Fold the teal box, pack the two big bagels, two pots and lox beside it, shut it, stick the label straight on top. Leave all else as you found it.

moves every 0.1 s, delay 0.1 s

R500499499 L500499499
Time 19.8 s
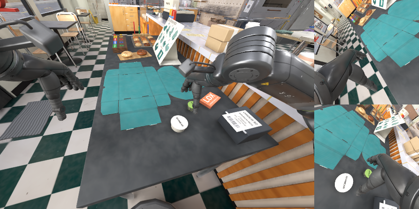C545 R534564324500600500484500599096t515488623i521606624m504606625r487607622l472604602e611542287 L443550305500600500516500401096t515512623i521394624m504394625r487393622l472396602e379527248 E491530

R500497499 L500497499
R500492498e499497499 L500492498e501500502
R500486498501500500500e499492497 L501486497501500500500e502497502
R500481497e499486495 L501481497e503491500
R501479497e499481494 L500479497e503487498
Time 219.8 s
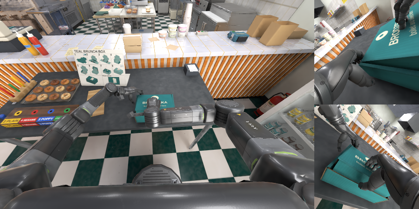C551 R491632348500596527497473596066t516506625i521586626m504588625r488582622l473583610e571586309 L464648383531595503428526436069t515496624i521412626m504412625r488411622l472409609e411594295 E499551

R500514493494500500500i500508500m501506500r500510500 Li501501500
R500515495i501507499m501505500
R501516497t499499500i501502499m501503500
R501513498499500501500i500499500l500501500 Li500501500
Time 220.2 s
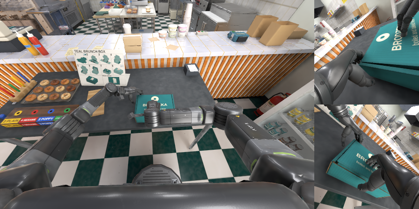C551 R491638346500598522497478598077t515502625i521594625m504594625r488592622l473593608e571589308 L464648383531595503428526436069t515496624i521412626m504412625r488411622l472409609e411594295 E499551

Ri500498500
Rm500499500 Li500500499
hold
Rm500498501
Rm501497501
hold
R502498499m501497501 L498495499i501500501
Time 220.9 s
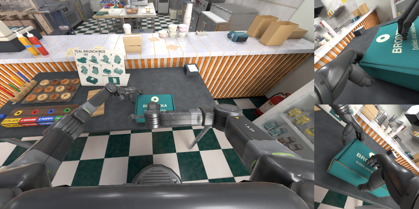C551 R491639346499598522498478598076t515502625i521592625m504594625r488592622l473594608e571590308 L464648383531595503428526436069t515496624i521411625m504412625r488411622l472409609e411594295 E499551

R503483498m500496501e503489505 L484478498
R505465497m500496501e506482509 L468457496
R506452497m500499500e507478510 L458443488i500502500
R507454496e506481508 L459445480
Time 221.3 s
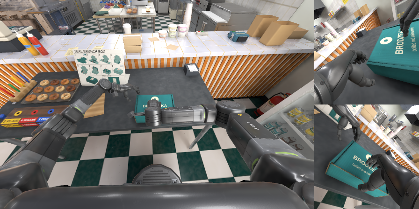C551 R492629345499598521498479598075t515502625i521592625m504591626r488592622l473594608e573584310 L454634381530595504427526436069t515496624i522411626m504412625r488411622l472409609e401588291 E499551

R505469497m500501499 L474462484i499500500
R503488498 L491484493
hold
hold
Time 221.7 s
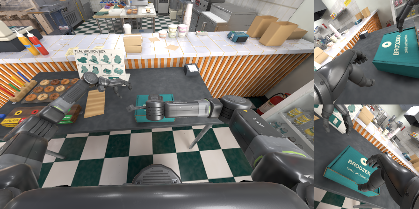C551 R494621345499598521498479598075t515502625i521592625m504591625r488592622l473594608e575581311 L447625378531595504428526436069t515496624i521411626m504412625r488411622l472409609e394584288 E499551

hold
L500499498
hold
R500498497 L501498497
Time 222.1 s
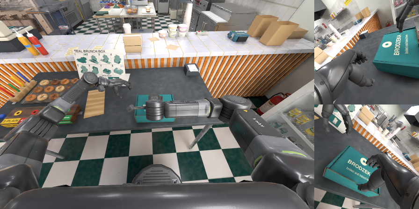C551 R494621345499598521498479598075t515502625i521592625m504592625r488592622l473594608e575581311 L447625378531595503427526436069t515496624i521411626m504412625r488411622l472409609e394585288 E499551

hold
hold
hold
B502499500
B509494501
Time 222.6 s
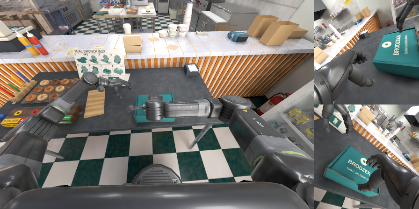C551 R493621344499598521498479598075t515502625i521592625m504592625r488592622l473594608e574581312 L447625378531595503427526436069t515496624i521411626m504412625r488411622l472409609e394584288 E499551

B520487503
R504500502500500500500 B531479505
B541473506
B548469506
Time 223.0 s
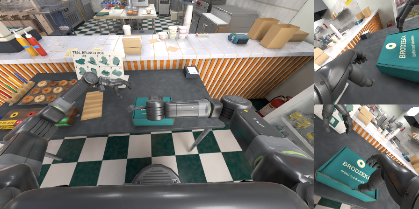C551 R495621345500598521498479598075t515502625i521592625m504592625r488592622l473594608e576581313 L448624378531595504428526436069t515496624i521411626m504412625r488411622l472409609e395585290 E499551

B552466507
B553465508
B552466508
B549469507
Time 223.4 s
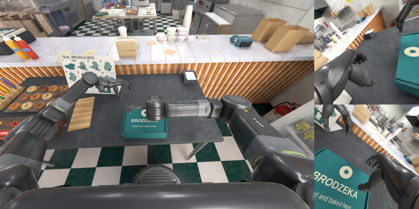C551 R493621344499598521498479598075t515502625i521592625m504592625r488592622l473594608e574581311 L447625377531595503427525436069t515496624i521411626m504412625r488411622l472409609e393584287 E499551

B543472506
B535477505
B525483503
B515491502
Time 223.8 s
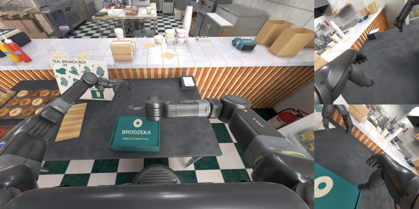C551 R493621343499598521498479598075t515502625i521592625m504592625r488592622l473594608e573581310 L447625376530595503427525436069t515496624i521411626m504412625r488411622l472409609e392584286 E499551

L499498496
hold
hold
hold
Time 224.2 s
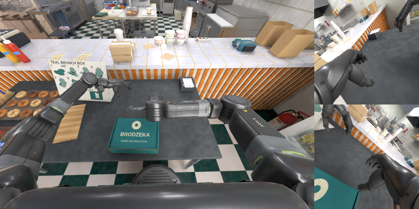C551 R494620344500598521497479598075t515502625i521592625m504592625r488592622l473594608e575581312 L447625377531595504428526436069t515496624i521411626m504412625r488411622l472409609e393585288 E499551

hold
hold
hold
hold
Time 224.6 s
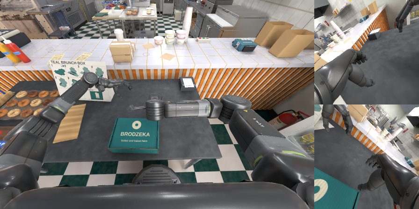C551 R494621344499598521498479598075t515502625i521592625m504592625r488592622l473594608e574581311 L447625377531595503427526436069t515496624i521411626m504412625r488411622l472409609e393585287 E499551

hold
hold
hold
R522501516504500500500t500504499i500494500m500495500r500495500l500496501
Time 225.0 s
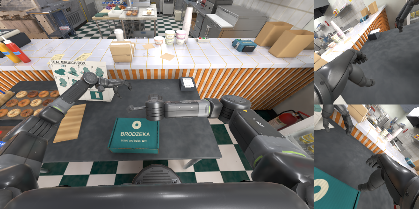C551 R494621344500598521498479598075t515502625i521592625m504592625r488592622l473594608e574581311 L447625377531595503428526436069t515496624i521411626m504412625r488411622l472409609e394585288 E499551

R542504531508500500500t500509499i500488500m500489500r500490500l500490502
R556505540511500501500t500511500i500487500m500488500r500489500l500489501e550492485
R555505540511500501500t500513500i500487500m500488500r500488500l500487500e546491483
R555504541511500501500t500512500i500488500m500488500r500488500l500489500e541491482
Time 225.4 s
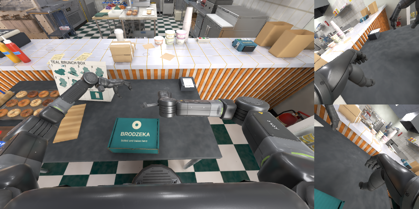C551 R512623359499594533498467594050t515513624i521578625m504579625r488580622l473580609e591578306 L447625377531595503427526436069t515496624i521411626m504412625r488411622l472409609e393585288 E499551

R552505539511500500500t500510500i500495500m500494500r500493500l500496500e536495481
R553505540511500500500t500504500i500496500m500495500r500494500l500496500e532497480
R553504540511500501500t500502500i500498500e527498481
R554504540512501501500t500499500i500501500m499500500e522498483
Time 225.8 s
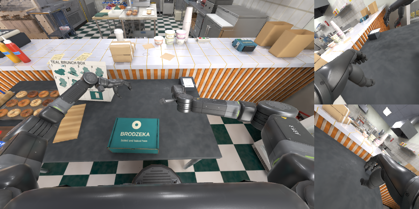C551 R533625376499589546498454589034t515522624i521570625m505571625r488571622l473573609e605577298 L447625377531595503427526436069t515496624i521411626m504412625r488411622l472409609e393585288 E499551

R554505540512501500500t501509498i500496499m500498499
R553505540511500500500t500501500i500499500m500499500
R553505541511500501500t500506499i500497500
R553505541511500501500t501514496i500492498m500496499e502508494
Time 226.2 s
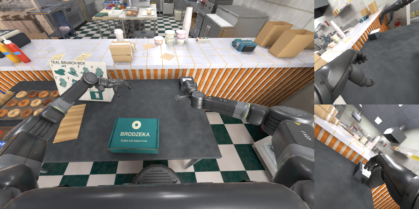C551 R554627393499581559498441581029t515525624i521569625m504570625r488570622l473573609e610578293 L447625377531595503427526436069t515496624i521411626m504412625r488411622l472409609e393585288 E499551

R549504538511500500500t500502500i500499500m500499500e497510498
R532502524507500500500t499495502i500503501m500501501e496508500
R512501508t499490503m500502501e497505500
Re498502501
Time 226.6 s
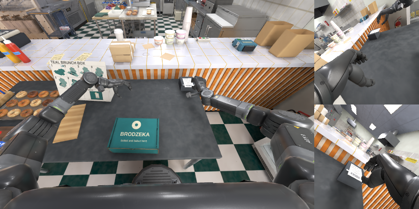C551 R567629404498575566498434575028t515526624i521569625m504569625r488570622l473572609e609580292 L447625377531595503427526436069t515496624i521411626m504412625r488411622l472409609e393585287 E499551

hold
R499498499
R500505501505500500500
R500518503513501500500e484526498
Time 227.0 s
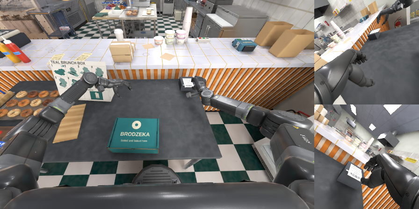C551 R567629405498573568498432573030t515524625i521569626m504569625r488570622l473572609e609582292 L447625377531595503427526436069t515496624i521411626m504412625r488411622l472409609e393585288 E499551

R500530502518501500500e475533500
R498529506519500501500e467532504
R498523510515499500500e463526509
R497514515510499500500
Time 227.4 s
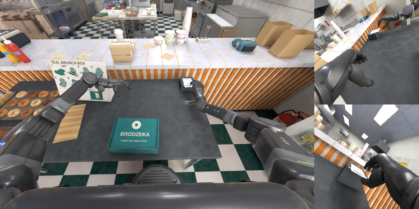C551 R567640408498556583499417556030t515524625i521569626m504569625r488570622l473572609e597594293 L447625377531595503427526436069t515496624i521411626m504412625r488411622l472409609e393585288 E499551

R499505518
R500499515
hold
hold
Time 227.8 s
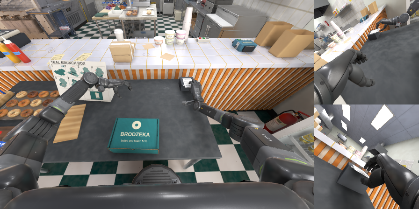C551 R567642414498553585499415553030t515524625i521569626m504569625r488570622l473572609e589595297 L447625377531595503427526436069t515496624i521411626m504412625r488411622l472409609e393585287 E499551

hold
hold
R500499499
R500499500
hold
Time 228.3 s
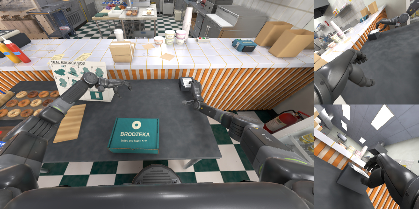C551 R567642414498553585499415553030t515524625i521569626m504569625r488570622l473572609e588595298 L447625377531595503427526436069t515496624i521411626m504412625r488411622l472409609e393585288 E499551

hold
hold
Rt500505500i500495500m500496500r500495500l500496500
Rt500506500i500494500m500495500r500494500l500495500
Rt500506500i500494500m500495500r500494500
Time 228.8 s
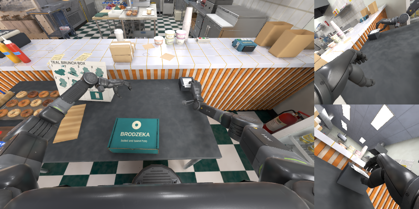C551 R567642414498553585499415553023t515528625i521565626m504566625r488566622l473569609e588595298 L447625377531595503427526436069t515496624i521411626m504412625r488411622l472409609e393585288 E499551

Rt500505500i500494500m500495500r500494500l500495500
Rt500504500i500494500m500495500r500494500l500495500
Rt500505500i500494500m500495500r500494500l500495500
Rt500505500i500494500m500495500r500494500l500495500
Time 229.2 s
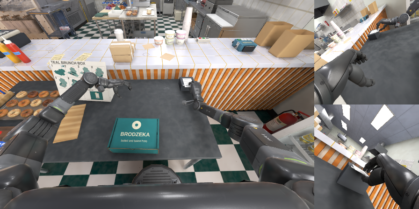C551 R567642414498553585499415553011t515533625i521558626m504560625r488559622l473563609e588595298 L447625377531595503427526436069t515496624i521411626m504412625r488411622l472409609e393585288 E499551

Rt500505500i500493500m500495500r500494500l500495500
Rt500505500i500494500m500495500r500494500l500495500
Rt500505500m500495500l500495500
Rt500501500m500495500l500495500
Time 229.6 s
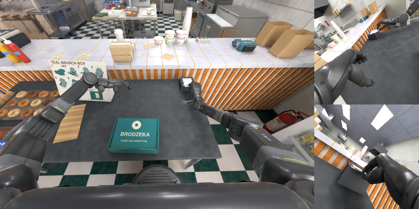C551 R567642414498553585499415553001t515538625i521553626m504554626r488552622l473557609e588595298 L447625377531595503427526436069t515496624i521411626m504412625r488411622l472409609e393585288 E499551

Rt501512495i499491496m500498498r500495499l500492500
Rt503527487i498483492m500495496
Rt505539477i497476488m500492494r501494497
Ri497476488r502492496
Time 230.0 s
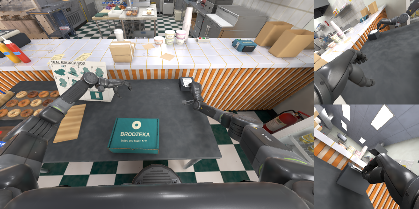C551 R567641414498553585499415553000t515541624i522551626m504552624r487551622l473550609e588595298 L447625377531595503427526436069t515496624i521411626m504412625r488411622l472409609e393585288 E499551

Rm501492496
R500492498r501493497
R500480497i497475487
R500466496
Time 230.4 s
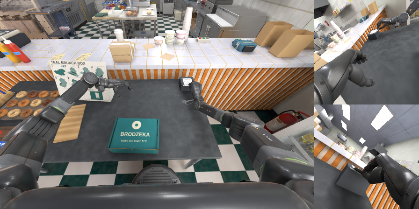C551 R567638414498553585498415553000t515543623i521551626m504553624r488548621l473549609e591594297 L447625377531595503427526436069t515496624i521411626m504412625r488411622l472409609e393585287 E499551

R501458495
R501453497t505533481m500489494
R500452498t505532482e523480497
R500463499t504525487i497480490m501490495
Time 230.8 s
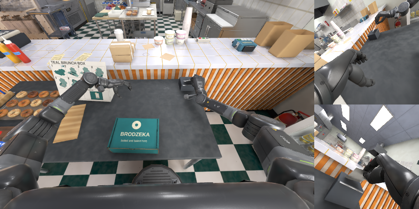C551 R567621413498553585499415553000t515545622i521551626m503554625r488544619l473549609e602588294 L447625377531595503427526436069t515496624i521411626m504412625r488411622l472409609e393585288 E499551

R500481499t503520490i498481491m502491495r500501501
Rt504516492i497479490m501496498
hold
hold
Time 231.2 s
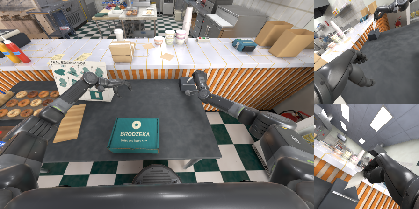C551 R567616413498553585499415553000t514547621i521552626m504551624r488545620l473549609e604585294 L447625377531595503427526436069t515496624i521411626m504412625r488411622l472409609e393585288 E499551

B499501500
B494507500
B486516500
B476526500
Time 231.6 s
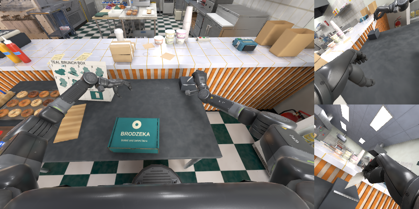C551 R566617412498553585499415553000t514547621i521551626m504551624r488545620l473549609e602585292 L446625376530595503427525436069t515496624i521411626m504412625r488411622l472409609e391584286 E499551

B468534500
B463541500
B460545500
B458547500
